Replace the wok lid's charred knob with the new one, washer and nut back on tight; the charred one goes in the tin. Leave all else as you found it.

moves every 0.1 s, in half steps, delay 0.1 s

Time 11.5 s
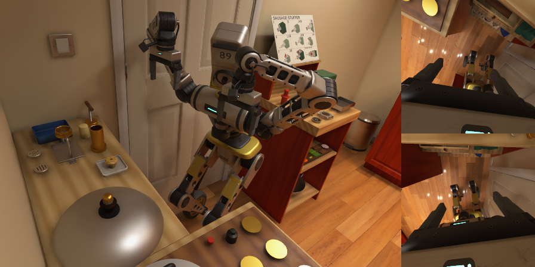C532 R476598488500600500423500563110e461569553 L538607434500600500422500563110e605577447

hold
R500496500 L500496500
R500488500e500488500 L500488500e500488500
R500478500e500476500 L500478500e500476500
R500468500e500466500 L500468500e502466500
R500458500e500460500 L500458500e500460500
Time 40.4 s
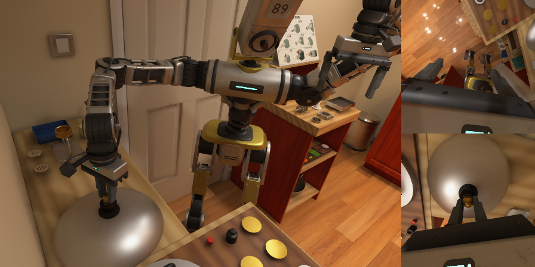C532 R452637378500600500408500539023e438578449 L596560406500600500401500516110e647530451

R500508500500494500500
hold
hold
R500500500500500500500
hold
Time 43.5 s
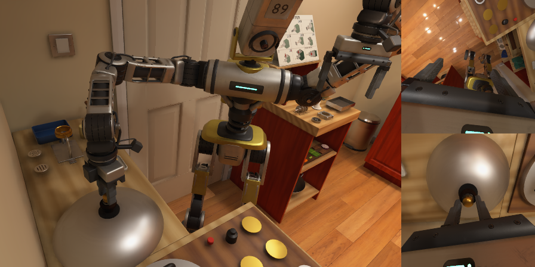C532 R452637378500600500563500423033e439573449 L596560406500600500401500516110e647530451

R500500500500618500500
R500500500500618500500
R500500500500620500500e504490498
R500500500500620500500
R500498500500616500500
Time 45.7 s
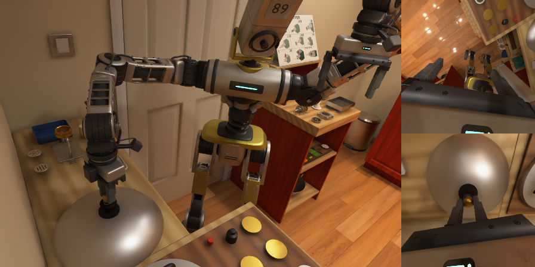C532 R452637378500600500581500441024e439574449 L596560406500600500401500516110e647530451

R500506500500382500500
R500506498500382500500
R500506498500382500500
R500506500500380500500e500502500
R500506500500380500500
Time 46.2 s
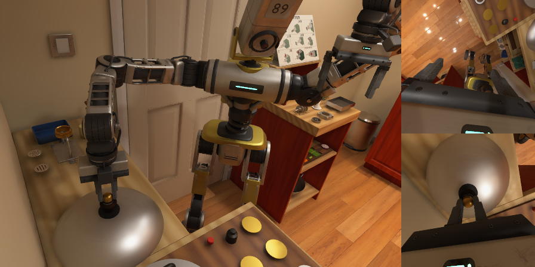C532 R452637378500600500589500546024e439576449 L596559406500600500401500516110e647530451

R500506500500382500500
R500506500500382500500
R500506500500382500500
R500506500500382500500
R500506500500380500500e500500500
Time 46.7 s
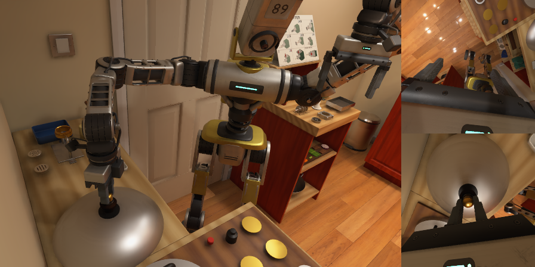C532 R452636378500600500497500600024e438577449 L596559406500600500401500516110e647530451

R500506500500380500500
R500506500500382500500
R500506500500384500500
R500506500500418500500
R500506500500464500500
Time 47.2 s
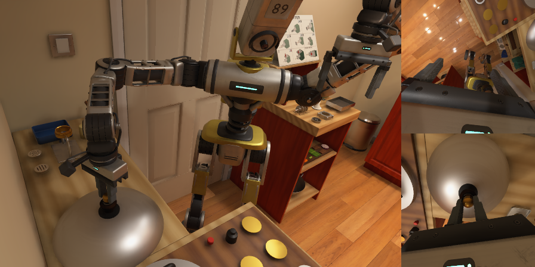C532 R452636378500600500409500542024e438578449 L596559406500600500401500516110e647530451

hold
hold
R500500500500500500500
hold
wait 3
R500500500500500500510
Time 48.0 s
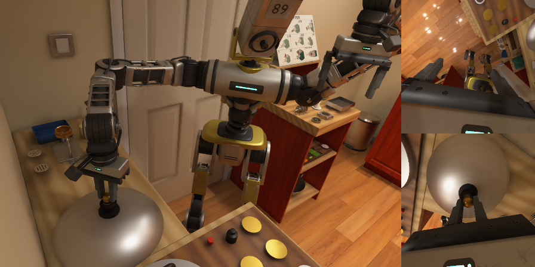C532 R452636378500600500404500526024e438578449 L596559406500600500401500516110e647530451

R500500500500500500509
hold
hold
R500502500500528500500
R500504500500576498500
R500504500500608498500
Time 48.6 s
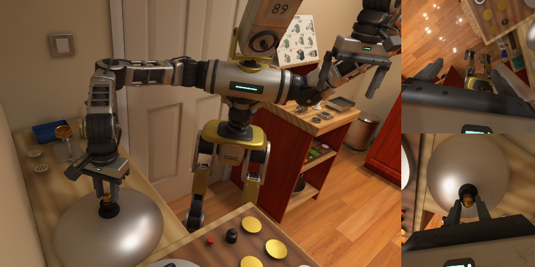C532 R452637378500600500406500534033e438578449 L596559406500600500401500516110e647530451

R500500500500616500500
R500498500500618500500
R500496500500618500500e502490498
R500498500500618500500
R502498500500618500500
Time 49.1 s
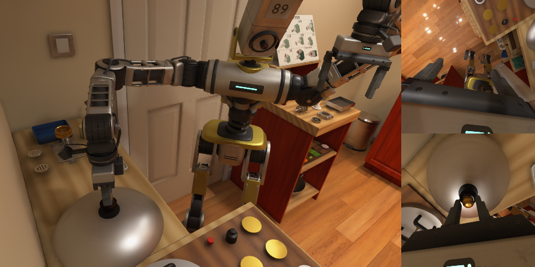C532 R452637378500600500484500599033e438578449 L596559406500600500401500516110e647530451

R500502500500618500500
R500500500500618500500
R500500500500620500500e502490500
R500500500500620500500
R500500500500618500500
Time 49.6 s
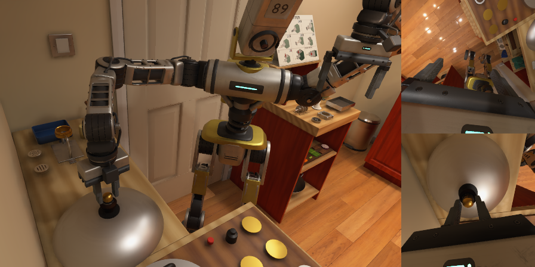C532 R452637378500600500582500557033e438576449 L596560406500600500401500516110e647530451

R500500500500618500500
R500500500500618500500
R500500500500618500500e502488502
R500500500500618500500
R500498500500618500500
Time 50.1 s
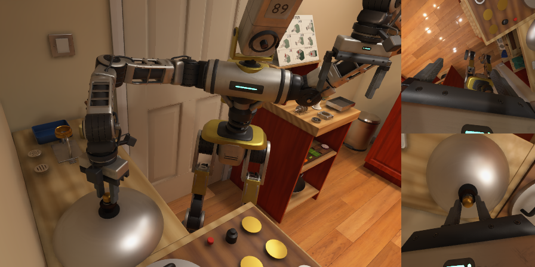C532 R452637378500600500587500451033e439575449 L596560406500600500401500516110e647530451

R500500500500618500500
R500500500500618500500
R500500500500618500500
R500500500500618500500
R500500500500618500500e504490498
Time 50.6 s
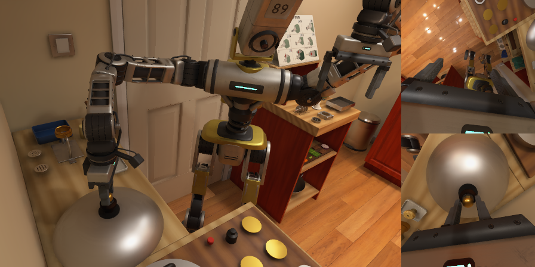C532 R452636378500600500495500400033e439573449 L596559406500600500401500516110e647530451

R500500500500618500500
R500500500500592500500
R500500500500546500500
R500500500500512500467
hold
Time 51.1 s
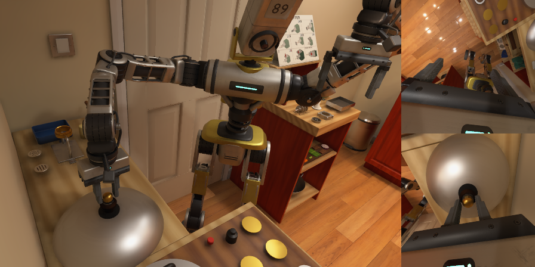C532 R452637378500600500420500439033e440572449 L596560406500600500401500516110e647530451

hold
hold
R500500500500472498500
R500502500500426500500
R500502500500394500500
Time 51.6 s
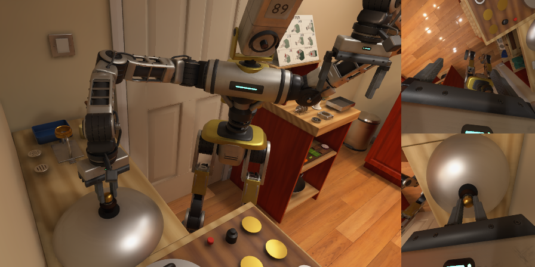C532 R452636378500600500431500428023e440572449 L596560406500600500401500516110e647530451

R500504500502384500500e502502498
R500504500500382500500
R500504500500380500500
R500506500500380500500
R500506500500382500500
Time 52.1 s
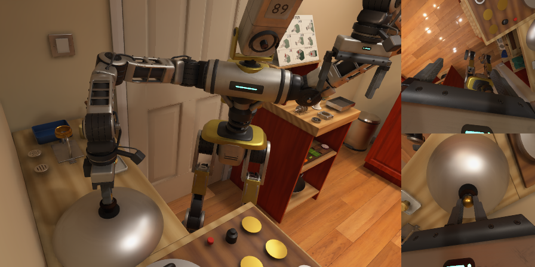C532 R452636378500600500533500406023e439574449 L596559406500600500401500516110e647530451

R500506500500382500500
R500506500500382500500
R500506500500382500500e500502500
R500506500500380500500
R500506500500380500500
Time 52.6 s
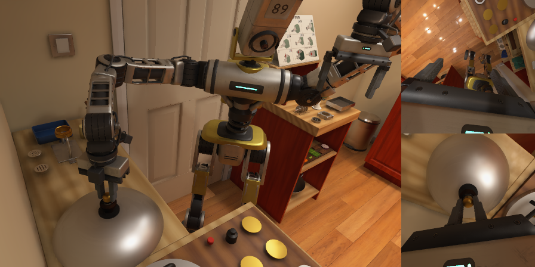C532 R452636378500600500599500488023e439575449 L596560406500600500401500516110e647530451

R500506500500382500500
R500506500500382500500
R500506500500382500500
R500506500500382500500e500500500
R502506500500382500500
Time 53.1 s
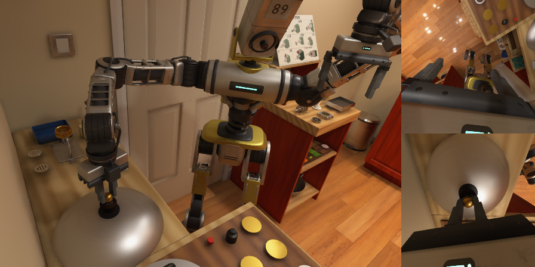C532 R452636378500600500554500584023e438577449 L596559406500600500401500516110e647530451

R502506500500380500500
R500506500500380500500
R500506500500382500500
R500506500500382500500
R500506500500382500500
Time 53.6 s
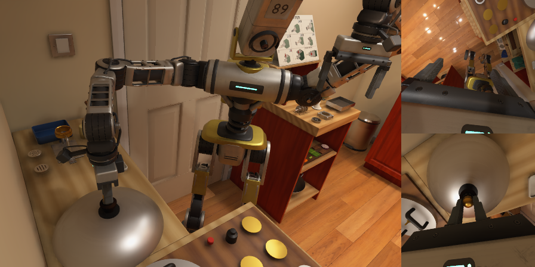C532 R452636378500600500448500586023e438578449 L596559406500600500401500516110e647530451

R500506500500382500500e500500500
R500506500500408500500
R500506500500454500500
hold
hold
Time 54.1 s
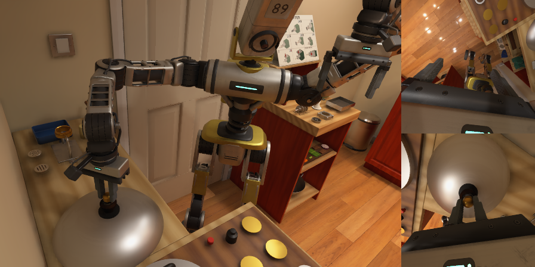C532 R452636378500600500404500527023e438579449 L596559406500600500401500516110e647530451

R500496500
R500488500
R500488500
hold
R500498500
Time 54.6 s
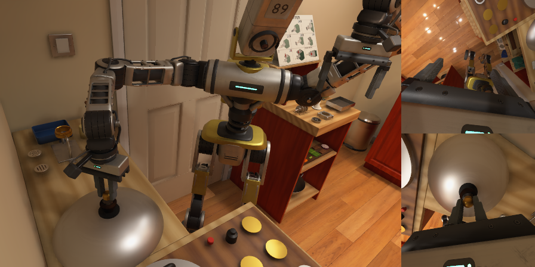C532 R452635378500600500404500527023e438578449 L596559406500600500401500516110e647530451

hold
R500496500
R500486500
R496476502
R474476523500504500500
R447484546500508500500
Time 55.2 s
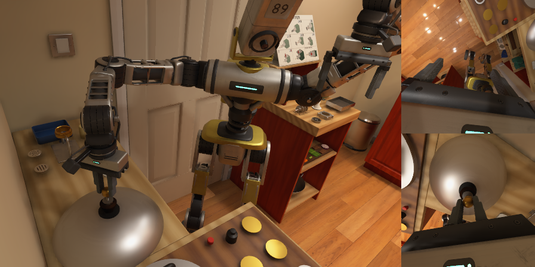C532 R451631379500600500404500527023e438577449 L596560406500600500401500516110e647530451

R428504562500508500500
R423522569500508500500
R421532569502510500500
R423536567502510500500
R426546562500508500500
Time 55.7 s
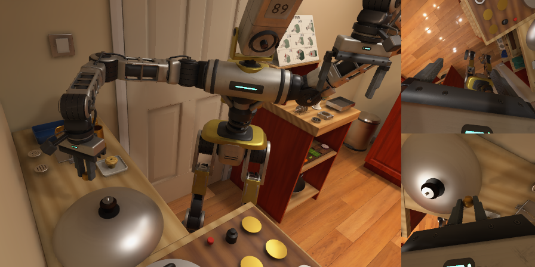C532 R431635396500600500406500535023e428580466 L596559406500600500401500516110e647530451

R432558558500508500500
R447574548500508502500
R461584534500510502500
R478582518500510500500e496514504
R491570507500508500500e499510494
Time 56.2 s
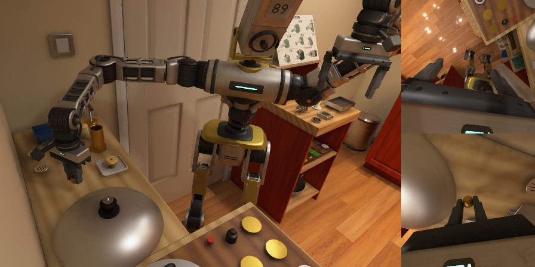C532 R417654409500600500410500543023e424586479 L596559406500600500401500516110e647530451

R498550502500508500500e501508490
R500530500500508500514
R502514498
R502504500500502500500
R500500500
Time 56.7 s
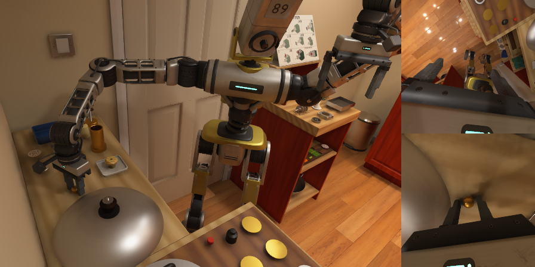C532 R416664409500600500412500548037e424588478 L596559406500600500401500516110e647530451

hold
hold
R500478500
R500454500
R502430500
R504416498
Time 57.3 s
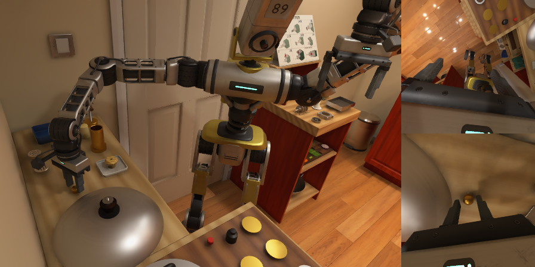C532 R416659409500600500413500549037e424587479 L596560406500600500401500516110e647530451

R509410491
R518410484
R535420470
R548432459
R559450449e517472450
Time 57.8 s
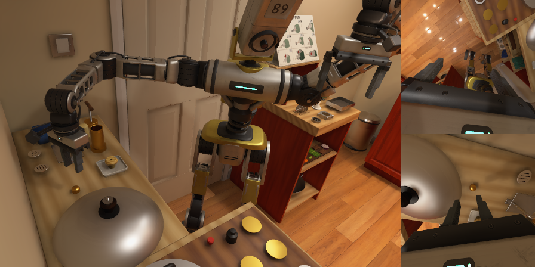C532 R420636405500600500413500549037e424582477 L596559406500600500401500516110e647530451

R566466443
R572478438
R572488438
R572496438
R568500440
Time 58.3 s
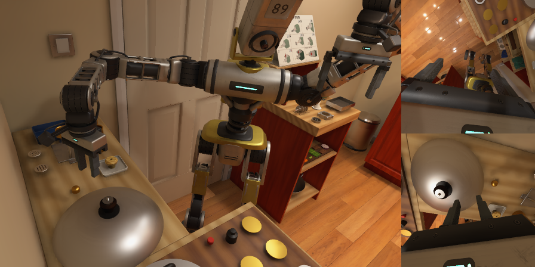C532 R439627390500600500413500549037e431576461 L596560406500600500401500516110e647530451

R557510452
R544520463
R524526479
R507526493
R500516500
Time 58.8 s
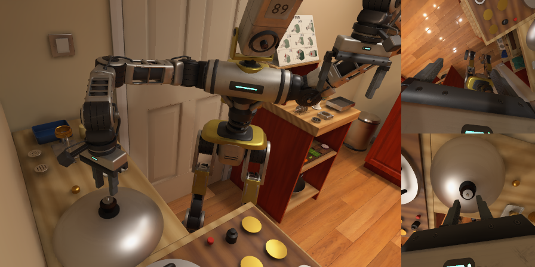C532 R452630378500600501413500549037e438577449 L596560406500600500401500516110e647530451

hold
hold
hold
R498516498
R498532498
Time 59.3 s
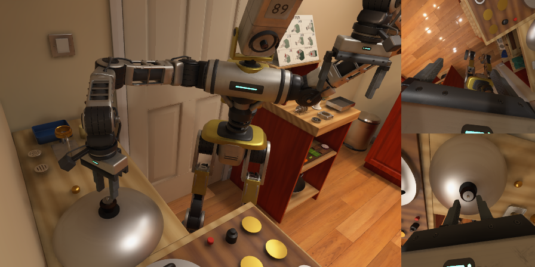C532 R452632378500600500413500549037e438578449 L596559406500600500401500516110e647530451

R498536500
R498530500
R500518500
hold
hold
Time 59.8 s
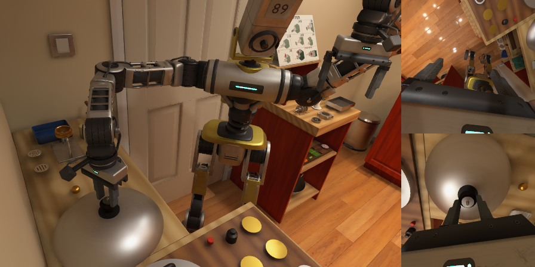C532 R452639378500600500413500549037e438580449 L596559406500600500401500516110e647530451

R500504500500500500462
hold
R500504500
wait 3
R500494500
R500484500
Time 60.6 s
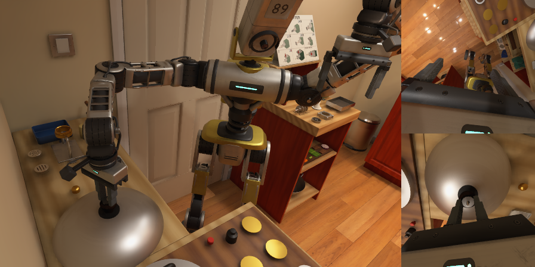C532 R452639378500600500413500549026e438581449 L596560406500600500401500516110e647530451

R500468500
R496460504e499478506
R479466532
R460478563
R446496582
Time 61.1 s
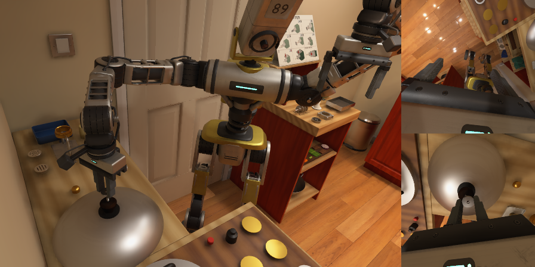C532 R450632381500600500413500549026e436577452 L596560406500600500401500516110e647530451

R445512586
R445520586
R445522584
R445524584
R447530584
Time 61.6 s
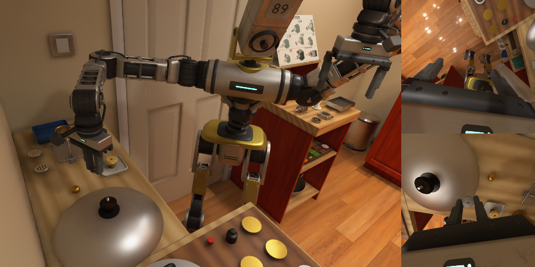C532 R435634404500600500413500549026e425581475 L596560406500600500401500516110e647530451

R450542580
R453558571
R464574554
R476582537
R488578519
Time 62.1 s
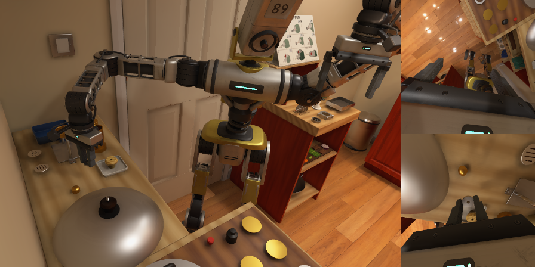C532 R422648424500600500413500549026e422586495 L596559406500600500401500516110e647530451

R495566507
R498546500
R500530500500500500513
hold
R500502500
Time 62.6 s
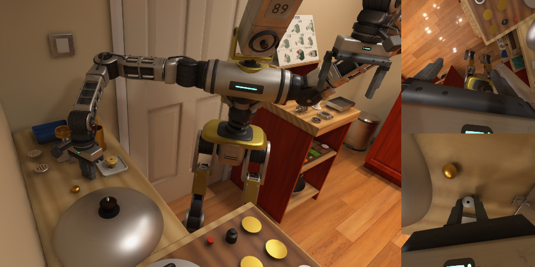C532 R420664426500600500413500549038e422588495 L596560406500600500401500516110e647530451

hold
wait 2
R500492500
R500478500500500500516
R500452500
R502428498
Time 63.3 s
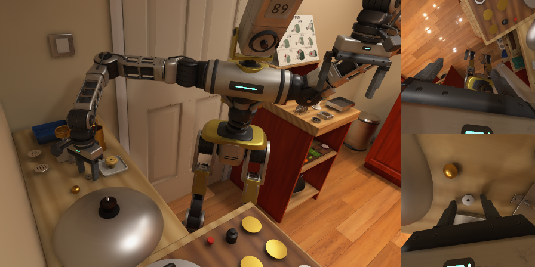C532 R420661426500600500413500549055e422588496 L596560406500600500401500516110e647530451

R504412496
R507404489
R517408474
R528418457e501478456
R538434440e503470435 Le502498500
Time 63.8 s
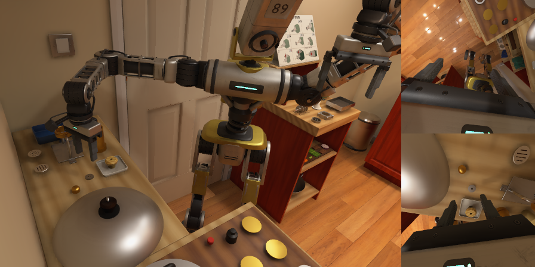C532 R423637422500600500413500549055e422586496 L596559406500600500401500516110e647530451

R546452427
R552472420
R555484416
R555490416
R555492416e533478416
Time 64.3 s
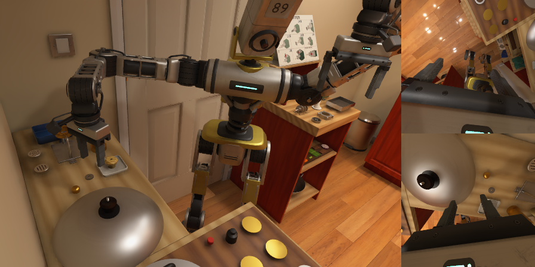C532 R437627401500600501413500549055e425579475 L596559406500600500401500516110e647529451

R553496416
R552500418
R545510431
R534520446
R519526470
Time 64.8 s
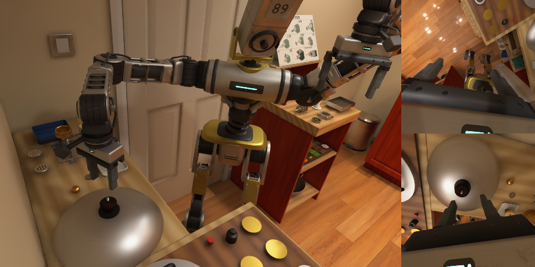C532 R450627381500600501413500549055e436575452 L596560406500600500401500516110e647530451

R507526489
R500516500
hold
hold
hold
R500516500
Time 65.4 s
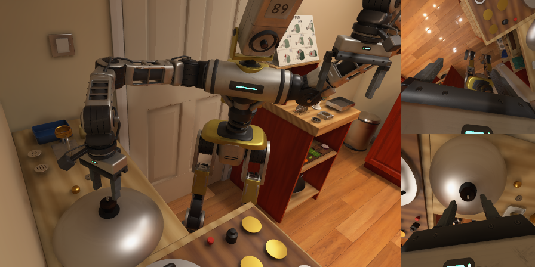C532 R452632378500600500413500549055e438577449 L596560406500600500401500516110e647530451

R500532500
R500544502
R500548500
R500540500
R500528500
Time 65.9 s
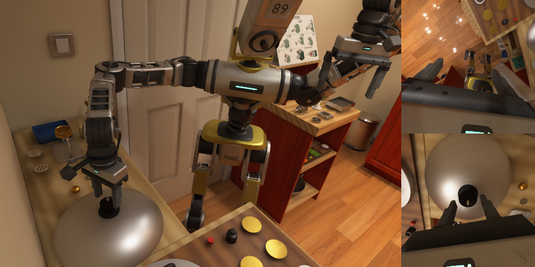C532 R452640378500600500413500549055e438581449 L596560406500600500401500516110e647530451

R500514500
hold
hold
R500500502500500500460
R500500500500500500460
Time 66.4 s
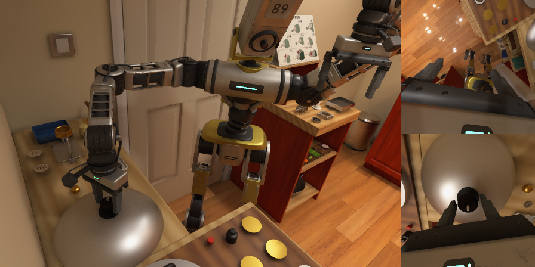C532 R452644378500600500413500549055e438582449 L596560406500600500401500516110e647530451

R500500500500500500460
R500500500500500500490
R500500500500500500490
R500500500500500500490
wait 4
R500480500
R500458500
R500434500
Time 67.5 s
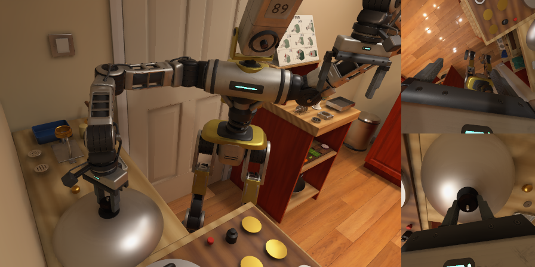C532 R452643378500600500413500549041e438582449 L596560406500600500401500516110e647530451

R496422504500502500500
R475430531500516500500
R452452561500530500500e464478558
R438474577500536500500
R433490584502536500500
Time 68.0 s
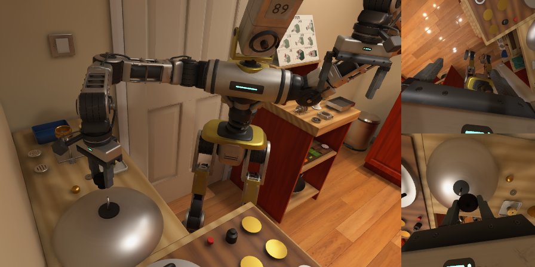C532 R447626385500600500419500558041e434575456 L596560406500600500401500516110e647530451

R433498586502536500500
R433500584500538500500
R433500586500538500500
R433502586502536500500
R433502584502536500500
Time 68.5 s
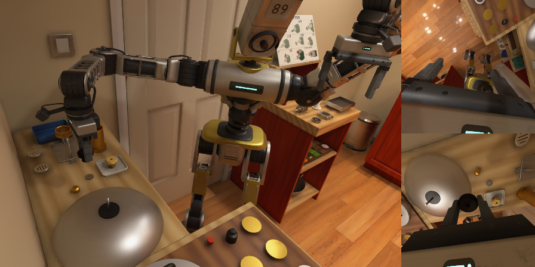C532 R428624408500600499444500583041e424579480 L596559406500600500401500516110e647530451

R433500584500536500500
R433500586500536500500
R433502586502538500500
R433502584502538500500
R433500584500536500500
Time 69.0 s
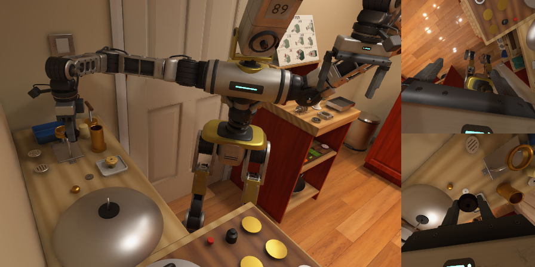C532 R410625431500600500476500597041e422586500 L596559406500600500401500516110e647530451

R433500584500536500500
R433500584500536502500
R433500584502536502500e512522537
R433502586502538500500e509520529
R433502584500538500500
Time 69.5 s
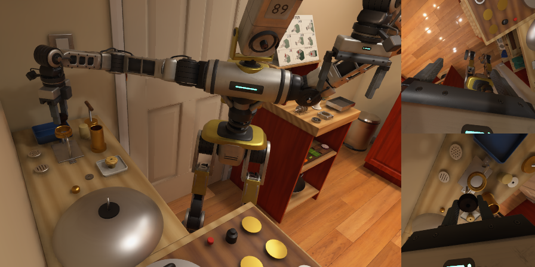C532 R391625454500600500511500599041e425591514 L596559406500600500401500516110e647530451

R433502586500536502500
R433506584500536502500
R434518581502536500500
R440540575502536500500
R448558562500536502500
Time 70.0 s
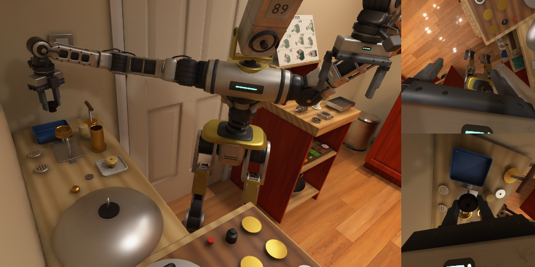C532 R373627477501600500545500589041e427593520 L596560406500600500401500516110e647530451

R466568540500538502500
R482570520500538502500
R493558507500536502500
R498538502500534500500
R500518500500520500500
